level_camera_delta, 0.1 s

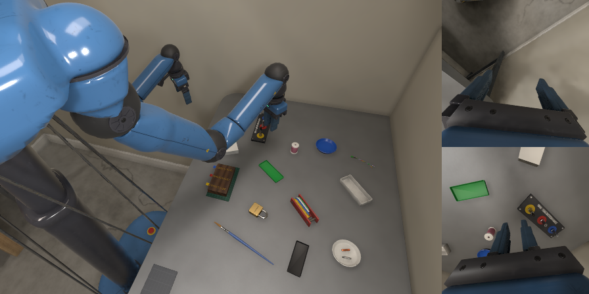R 154 726 733, 0 100 0, -56 0 83, 26. L -214 777 1003, 8 99 9, -50 -4 87, 94. Base. Camera 834, -4 76 65, 100 5 0

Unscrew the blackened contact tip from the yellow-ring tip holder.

R472503533500502500500 L500500500 B500500500
